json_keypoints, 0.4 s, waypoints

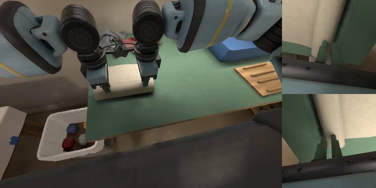R 464 -83 68, 0 0 -100, 100 -2 0, 12. L 466 62 69, 0 0 -100, -100 1 0, 12. Base. Head -12 58. Camera 212 -14 393, 52 -11 -85, -21 -98 0
{"right": {"points": [464.2, -83.3, 188.3, 448.2, -83.0, 68.3, 480.2, -83.5, 68.3]}, "left": {"points": [465.3, 61.6, 188.8, 449.7, 62.0, 68.7, 481.9, 61.8, 68.8]}, "base": [0.0, 0.0, 0.000], "head": [-0.210, 1.011]}

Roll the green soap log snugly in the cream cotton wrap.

{"right": {"points": [464.2, -83.2, 186.3, 448.2, -83.1, 66.3, 480.2, -83.4, 66.3]}, "left": {"points": [465.9, 60.7, 186.8, 450.5, 61.8, 66.7, 482.7, 61.6, 66.9]}, "base": [0.1, 0.3, 0.000], "head": [-0.209, 1.010]}
